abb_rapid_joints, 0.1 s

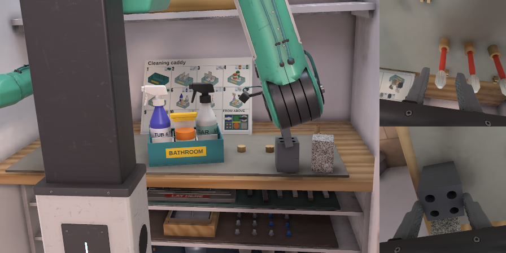R joints -17 18 0 111 5 -94 91, 354 -385 898, 1 -21 -98, 100 7 0, 59. L joints -3 18 -17 109 9 -76 19, 504 231 944, 43 -3 -90, 6 100 0, 40. Torso joints 908. Base. Camera -858 -316 1287, 95 16 -28, 15 -99 -5
T_ROB_R: MoveAbsJ [-16.6,17.8,0.5,111.1,4.9,-94.2,91.1], vmax, fine, tool0;
T_ROB_R: g_MoveTo 59.5;
T_ROB_L: MoveAbsJ [-2.8,18.1,-17.1,109.1,8.9,-76.3,19.0], vmax, fine, tool0;
T_ROB_L: g_MoveTo 39.7;
Set_torso [907.7];
Set_base [0.0,0.0,0.0];

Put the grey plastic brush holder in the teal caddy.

T_ROB_R: MoveAbsJ [-16.9,18.2,-0.1,114.4,5.0,-96.2,90.2], vmax, fine, tool0;
T_ROB_R: g_MoveTo 49.6;
Set_base [0.1,0.0,0.0];
